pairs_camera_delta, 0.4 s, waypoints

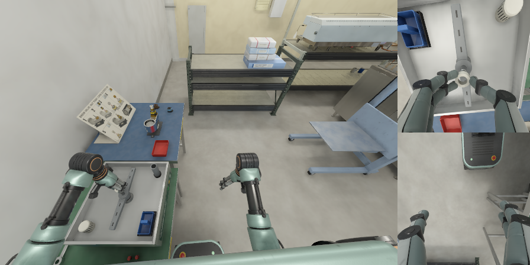R 191 274 708, 0 68 74, -100 5 -5, 126, tips 0 -75 146, 12 74 147, -12 74 147. L -388 264 643, 0 68 74, -98 -13 12, 19, tips 0 18 145, 12 -18 146, -12 -18 146. Base. Camera 1661, 0 -68 -74

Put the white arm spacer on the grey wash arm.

R: position x=+0 y=+0 z=+0 | L: position x=-1 y=+10 z=+10 grip=-15 thumb thumb_x=+0 thumb_y=-10 thumb_z=-4 index index_x=+0 index_y=+9 index_z=-3 middle middle_x=+0 middle_y=+7 middle_z=-2 | base forward=+0 left=+0 turn_left=+0.0
